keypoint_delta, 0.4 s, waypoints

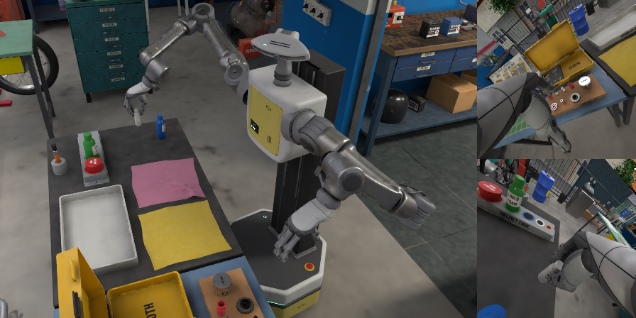R -426 1002 1636, -3 100 0, -99 -3 -12, 19, tips 16 33 134, 25 68 136, 7 68 135, -11 62 132. L 185 862 760, 0 100 0, 86 0 51, 104, tips 9 10 133, 25 -112 135, 6 -113 135, -11 -113 131. Base. Camera 1108, 2 61 79, 100 -3 0

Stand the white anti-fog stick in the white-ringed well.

R369489407482500499512500495t501516495i498489497m500495498r500500500 L501500500500500500500500500
